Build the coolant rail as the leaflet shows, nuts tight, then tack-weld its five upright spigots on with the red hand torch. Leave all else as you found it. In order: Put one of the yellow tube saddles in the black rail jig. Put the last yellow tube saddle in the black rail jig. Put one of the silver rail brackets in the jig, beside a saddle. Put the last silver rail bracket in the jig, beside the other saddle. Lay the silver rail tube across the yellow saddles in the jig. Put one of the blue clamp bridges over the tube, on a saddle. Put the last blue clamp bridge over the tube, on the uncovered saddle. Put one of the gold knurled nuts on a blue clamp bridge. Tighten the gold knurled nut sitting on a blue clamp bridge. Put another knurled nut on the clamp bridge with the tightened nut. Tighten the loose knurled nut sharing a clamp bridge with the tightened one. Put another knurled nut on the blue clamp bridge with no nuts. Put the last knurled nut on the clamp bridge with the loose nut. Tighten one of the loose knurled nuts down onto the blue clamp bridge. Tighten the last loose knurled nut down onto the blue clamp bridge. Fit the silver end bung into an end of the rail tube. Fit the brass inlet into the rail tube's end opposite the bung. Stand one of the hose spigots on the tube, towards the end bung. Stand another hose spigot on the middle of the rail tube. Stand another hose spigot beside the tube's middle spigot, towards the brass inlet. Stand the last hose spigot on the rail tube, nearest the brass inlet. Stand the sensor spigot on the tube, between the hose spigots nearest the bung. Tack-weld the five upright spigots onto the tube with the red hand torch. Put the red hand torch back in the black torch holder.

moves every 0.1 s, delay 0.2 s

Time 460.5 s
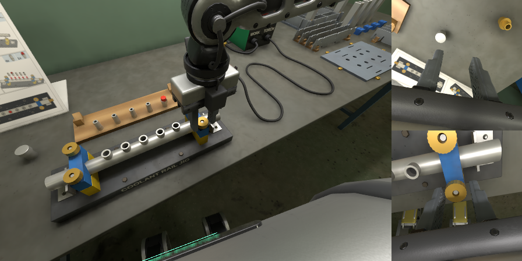C553 R505573309500600500581500559036e575504319 L398545284492599506438500421038e374519220 E483554

R500500500500442500500e501506502
R500500500500442500500
R500500500500443500500
R500501500500443500500
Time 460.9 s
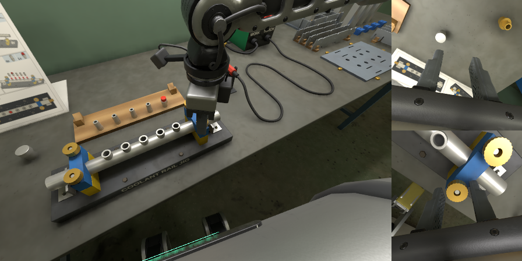C553 R505573309500600500505500600036e575507320 L398546284492599506438500421038e374519220 E483554

R500500500500443500500e500505501
R500500500500443500500
R500500500500443500500
R500500500500443500500e500504501
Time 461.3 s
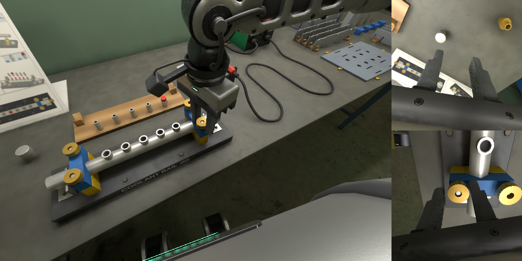C553 R505573309500600500426500568036e576510320 L398546284492599506438500421038e374519220 E483554

R500500500500442500500
R500500500500442500500
R500501500500443499500
R500500500500456500500e499501500
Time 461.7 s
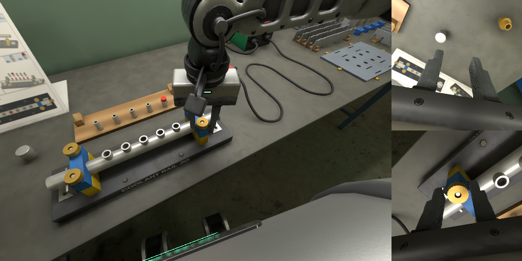C553 R505573309500600500400500497036e576513321 L398546284492599506438500421038e374519220 E483554

R500500500500479500500
R500500500500495500465
R500500500
hold
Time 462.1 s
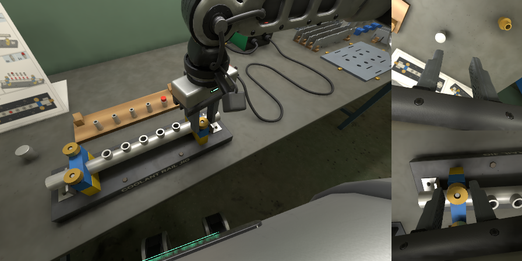C553 R505573309500600500421500439036e576514321 L398546284492599506438500421038e373519220 E483554

hold
R500500500500514500500
R500500500500537500500
R500500500500552500500
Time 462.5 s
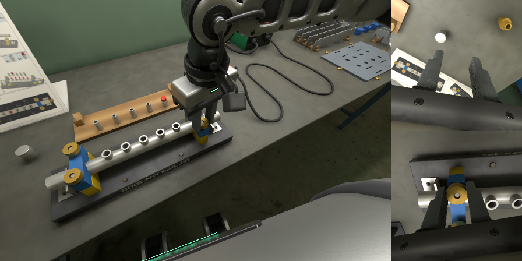C553 R505573309500600500421500439027e576514321 L398546284492599506438500421038e374519220 E483554

R500500501500558500500
R501500501500559500500e500492498
R501500500500559500500
R502500500500559500500
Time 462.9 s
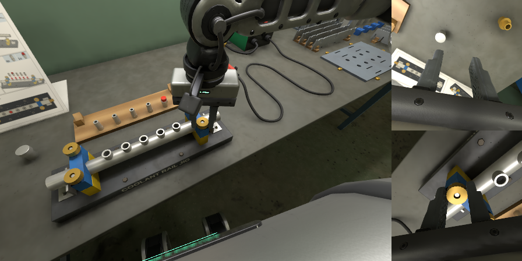C553 R505573309500600500401500514028e576513321 L398546284492599506438500421038e374519220 E483554

R502500500499559500500e501494498
R502500499499559500500
R502500499500559499500
R501500498500558499500e499491498
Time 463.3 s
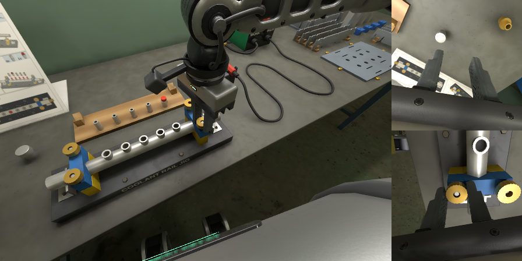C553 R505573309500600500448500586027e576510320 L398546284492599506438500421038e374519220 E483554

R501500498500559500500
R500500498500559500500
R500500499500559500500e499491498
R500500499500558500500
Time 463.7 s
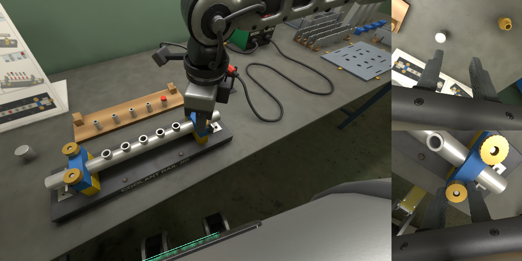C553 R505573309500600500533500594028e575507320 L398546284492599506438500421038e374519220 E483554

R500500500500558500500
R500500500500559500500e499490497
R500500501500559500500
R501500501501559500500
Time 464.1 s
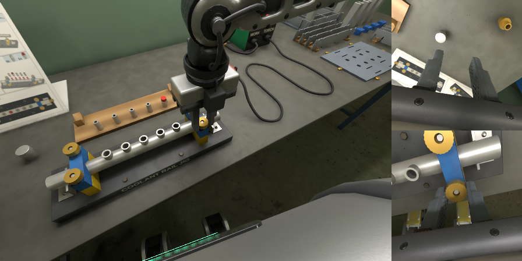C553 R505573309500600500594500535028e575504319 L398546284492599506438500421038e374519220 E483554

R501500501500559499500
R502500500500559499500e498489496
R502500500500559500500
R502500499500545500500
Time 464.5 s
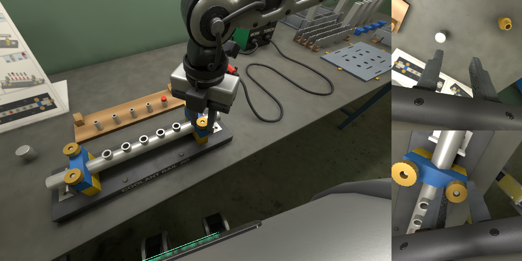C553 R504574309500600500586500450027e574500318 L398546284492599506438500421038e374519220 E483554

R502500499499522499500
R502500499499506499500
hold
hold
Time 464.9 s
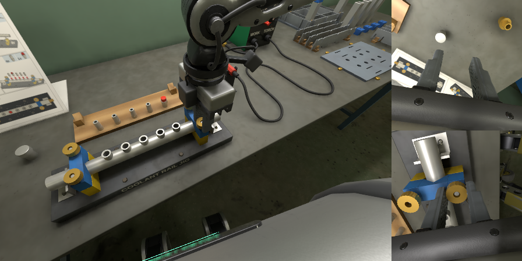C553 R505573309500600500550500413027e573497316 L398546284492599506438500421038e374519220 E483554

R500500500500500500500
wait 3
R500500500500499500512
hold
hold
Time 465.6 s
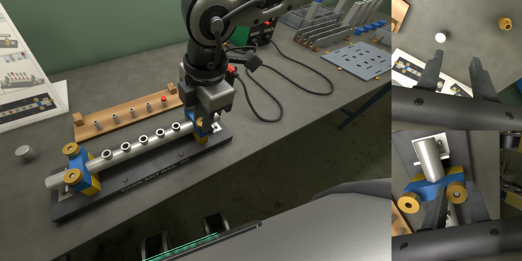C553 R504573309500600500549500413027e573497316 L398546284492599506438500421038e374519220 E483554

R500500500500500500500
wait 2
R501497499500477500500
R501493499500455500500
R501490499500448500500
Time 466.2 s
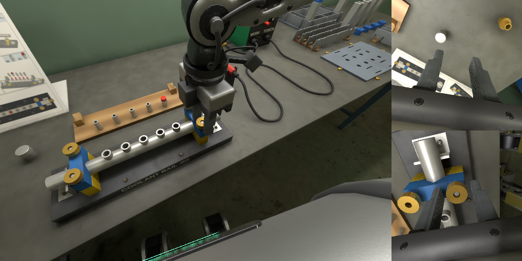C553 R505573309500600500554500416039e573497316 L398546284492599506438500421038e374519220 E483554

R500488500500447499500
R499489501500446499500e501502501
R499491502500446500500e501503501
R498495505500446500500e501507503
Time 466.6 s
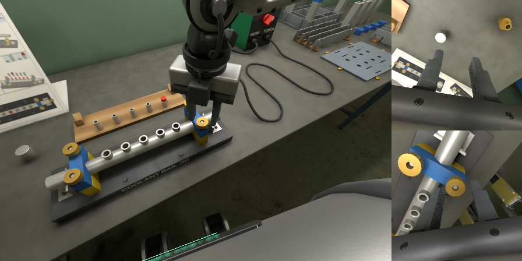C553 R505569309500600500598500480039e575500317 L398546284492599506438500421038e373519220 E483554

R496498507500447500500e498509504
R495499510500447500500e497509504
R494499511500446500500e496509505
R494499512500446500500e495509505
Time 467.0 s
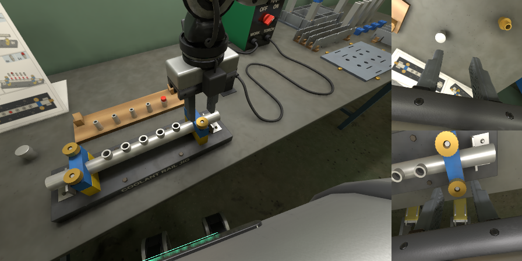C553 R503566311500600500581500559039e575502318 L398546284492599506438500421038e374519220 E483554

R493500513500447500500e494510505
R493500513500447500500e494508504
R493499513499446500500e494508504
R494499512500446500500e494506503
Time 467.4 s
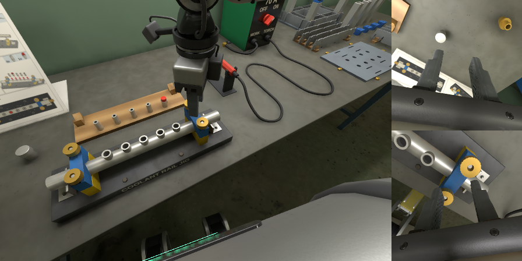C553 R501566317500600500512500599039e573507320 L398546284492599506438500421038e374519220 E483554

R494499510500447500500
R495499508500447500500
R497500506500446500500
R499501503499446500500
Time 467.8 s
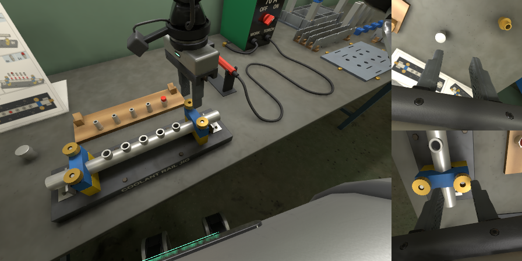C553 R498566322501600500436501576039e570510322 L398546284492599506438500421038e374519220 E483554

R499502501499446500500
R500506501500447501500e501506501
R500509500500447501500e501506501
R500510500500446500500e499510502
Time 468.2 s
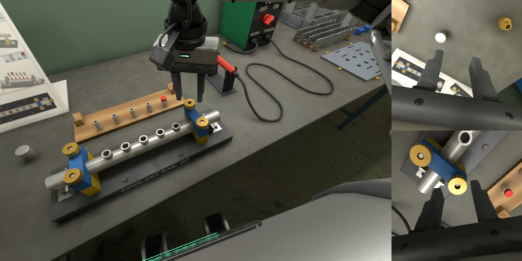C553 R497566323501600500400501504039e569514323 L398546284492599506438500421038e374519220 E483554

R500511500500446500500e498511502
R500509500500447500500e500507501
R500506500500451500500
R500503500500469500500
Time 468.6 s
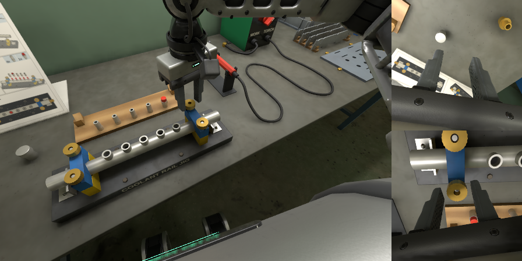C553 R497571323500600500429500430039e569518324 L398546284492599506438500421038e374519220 E483554

R500501500500489500462
hold
hold
hold
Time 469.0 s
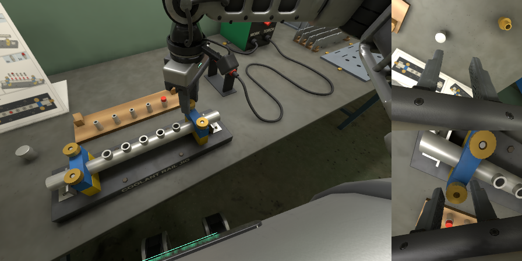C553 R497572323500600500460500408037e569519324 L398546284492599506438500421038e374519220 E483554

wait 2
R500500499500524500500
R500500499500547500500
R500500500500554500500
R501500500500554500500e500495499
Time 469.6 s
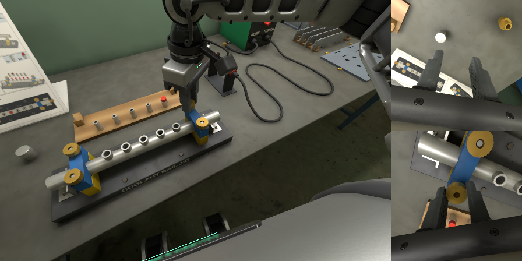C553 R497572323500600500447500415027e569519324 L398546284492599506438500421038e373519220 E483554

R501500500500554500500
R501500500500555499500
R501500500500555499500e500493499
R501500500500554499500
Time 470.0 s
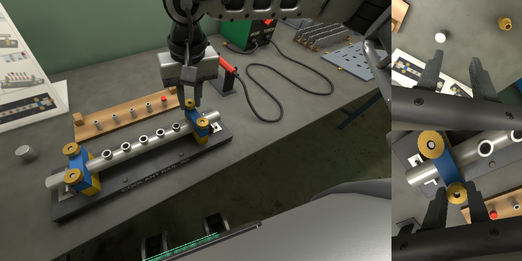C553 R497572323500600500404500472027e569518324 L398546284492599506438500421038e374519220 E483554

R501500500500554499500
R501500500500555499500
R501500500500555499500
R502500500500555499500e500491498
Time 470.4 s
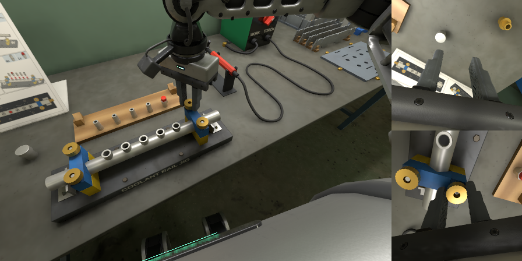C553 R497572323500600499421500561027e569515323 L398546284492599506438500421038e374519220 E483554

R502500500500555499500
R502500499500554499500
R502500499500554499500
R502500499500555499500
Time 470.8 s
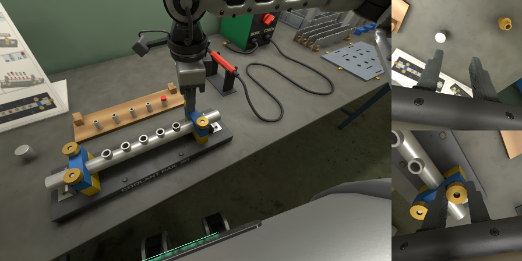C553 R497572323499600500493500600027e569512323 L398545284492599506438500421038e374519220 E483554

R502500499500555499500
R502500499499554499500e498493499
R502500499499554499500
R501500499500555499500
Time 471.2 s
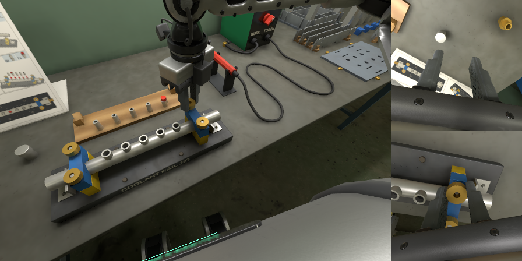C553 R497572323499600500569500572027e569511322 L398545284492599506438500421038e374519220 E483554

R501500499500555499500e498491498
R501500499500554499500
R501500499500554499500
R501500499500555499500
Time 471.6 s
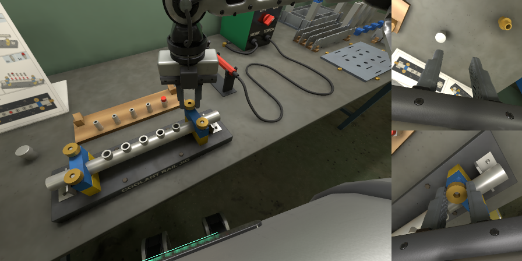C553 R497573323500600500600500496027e569508322 L398546284492599506438500421038e374519220 E483554

R501500499500555499500
R501500499500550500500e498491497
R501500499499531500500
hold
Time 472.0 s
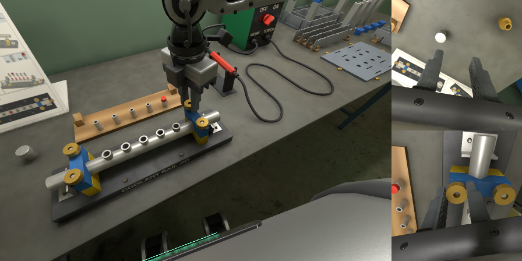C553 R497573323500600500572500430027e568505321 L398546284492599506438500421038e374519220 E483554

hold
R501500499500500499500
hold
hold
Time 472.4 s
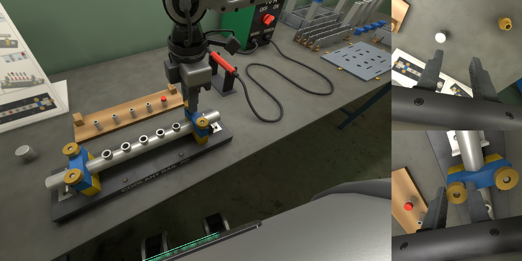C553 R497572323500600500541500409027e568503320 L398546284492599506438500421038e374519220 E483554

R501500499500499500510
hold
hold
hold
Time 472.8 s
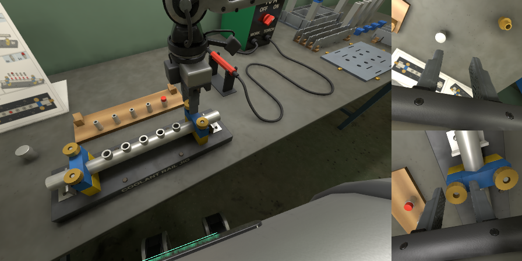C553 R497573323500600500541500409037e568503320 L398546284492599506438500421038e374519220 E483554

R499500500499496499500
R499500500499476500500
R500500500500455500500
R501500500500447500500
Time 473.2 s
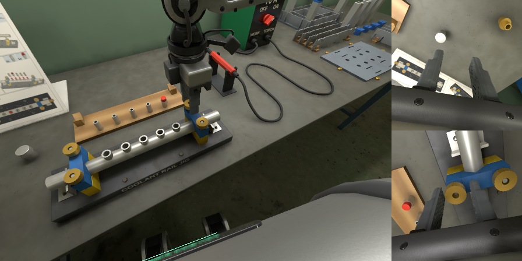C553 R497572323501600499548499412037e568503320 L398546284492599506438500421038e374519220 E483554

R500500500500445500500e501507502
R500500501500444501500
R500500500500444500500
R500500500500444500500e500505501
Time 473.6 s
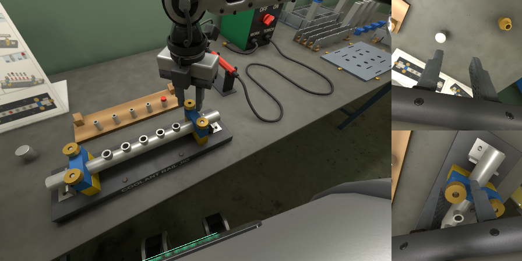C553 R497572323500600500597500474037e568507321 L398546284492599506438500421038e374519220 E483554

R500500500500444500500
R500500500500445500500
R500500500499445500500
R500500500499445500500e500504501
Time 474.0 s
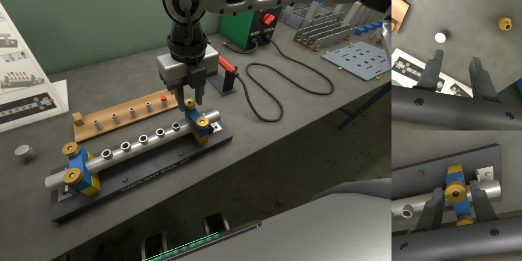C553 R497572323501600500583499556037e569509322 L398545284492599506438500421038e374519220 E483554

R500500500500444500500
R500500500500444501500
R500501500499445501500
R500500500500445500500
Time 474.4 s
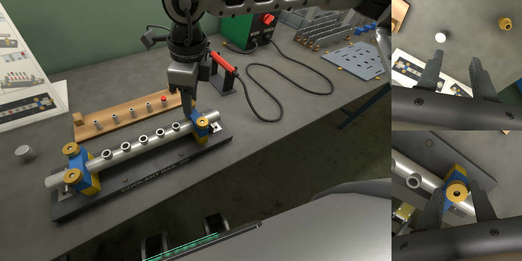C553 R497572323501600500522500597037e569512323 L398545284492599506438500421038e374519220 E483554

R500500500500444500500e498503501
R500500500500444500500
R500500500500445500500
R500500500500445500500
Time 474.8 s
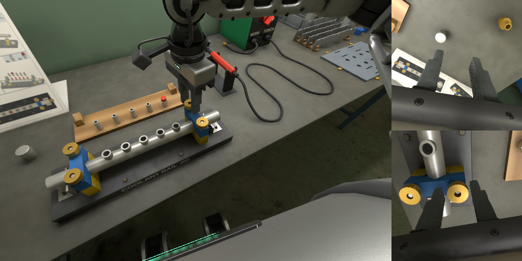C553 R497573323500600500433500574037e569515323 L398546284492599506438500421038e374519220 E483554

R500500500499444500500e501502500
R500500500499444500500
R500500500500445500500
R500500500500445500500
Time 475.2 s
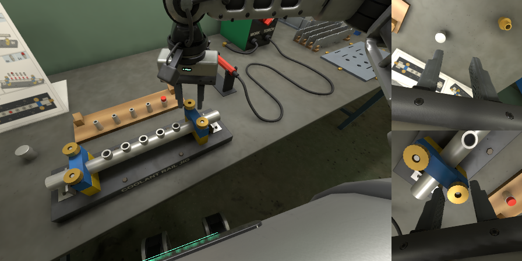C553 R497572323500600500400500498037e569517324 L398546284492599506438500421038e374519220 E483554

R500500500500444500500
R500500500500444500500e501501500
R500500500500448500500
R500500500500468500500
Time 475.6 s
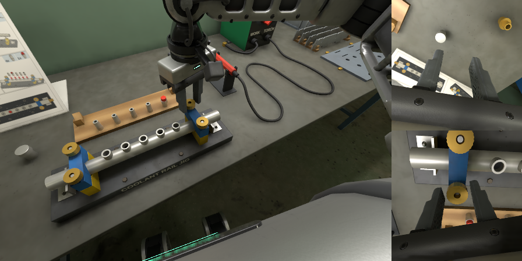C553 R497572323500600500436500423037e569519324 L398545284492599506438500421038e374519220 E483554

R500500500500489500464
R500500500
hold
hold
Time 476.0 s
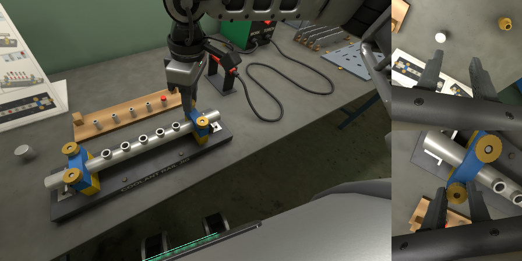C553 R497572323500600500471500404027e569519324 L398545284492599506438500421038e374519220 E483554

R500500500500505500500
R500500500500524500500
R500500500500545500500
R500500500500554500500
R500500500500556500500e501493499
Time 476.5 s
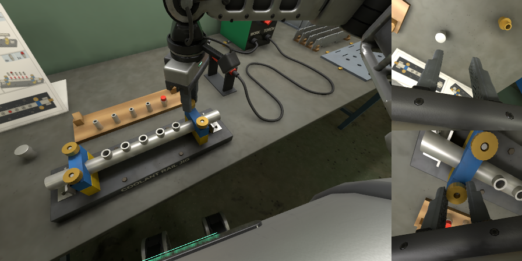C553 R497572323500600500455500410027e569519324 L398545284492599506438500421038e374519220 E483554

R500500500500556500500
R500500500500556499500
R501500501500556499500
R501500501500556500500
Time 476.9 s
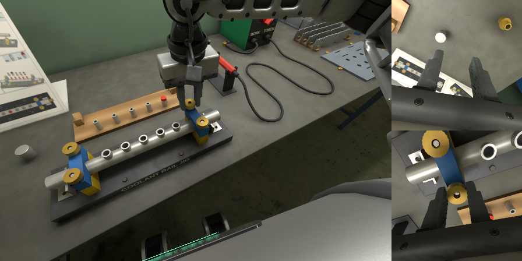C553 R497572323500600500407500464027e569517324 L398545284492599506438500421038e374519220 E483554

R501500501500557499500e500493499
R502500501500557499500
R502500500501556499500
R502500500500556499500
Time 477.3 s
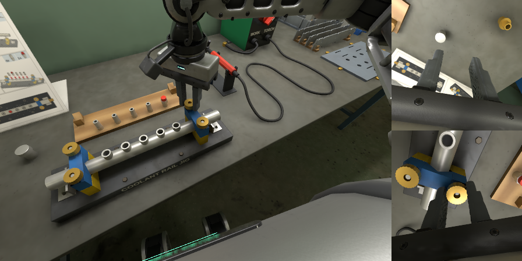C553 R497572323500600499417500556027e569515323 L398545284492599506438500421038e374519220 E483554

R502500500500556499500
R502500500500556499500e498493499
R502500499500556499500
R503500499500556499500
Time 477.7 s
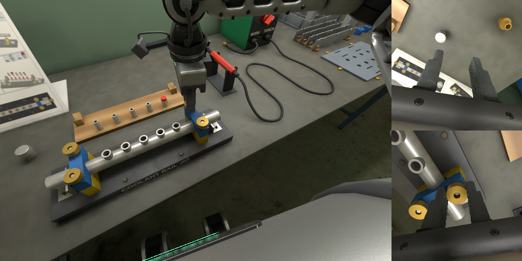C553 R497572323500600500489500599027e569514323 L398546284492599506438500421038e374519220 E483554

R502500499500556499500e499491498
R502500499500556499500
R502500498499556499500
R502500498499556499500
